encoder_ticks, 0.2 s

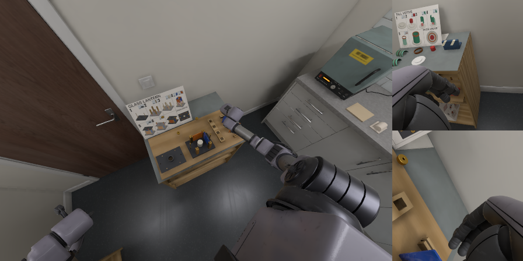R joints -4 34 76 2 -42 15, 429 -612 1009, -8 -40 -91, 98 -21 0, 20, tips 15 29 124, 22 64 125, 5 64 125, -11 40 66, -27 37 60. L joints 11 19 113 161 112 -82, 479 360 1159, 34 0 -94, 20 -98 7, 96, tips 15 12 123, 26 -105 124, 5 -106 125, -16 -106 122, -40 -102 103. Torso joints 728. Base. Camera 204 -47 1822, 32 -34 -88, -73 -69 0
2006,2435,2916,2068,1575,2216,20,15,29,124,22,64,125,5,64,125,-11,40,66,-27,37,60,2171,2262,3337,3880,3322,1111,96,15,12,123,26,-105,124,5,-106,125,-16,-106,122,-40,-102,103,728,0,0,2048

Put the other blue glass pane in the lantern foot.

2088,2395,2774,1972,1590,2295,20,15,29,124,22,64,125,5,64,126,-12,40,66,-27,37,60,2171,2263,3337,3882,3322,1111,96,15,12,123,26,-105,124,5,-106,125,-16,-106,122,-40,-102,103,728,0,0,2048
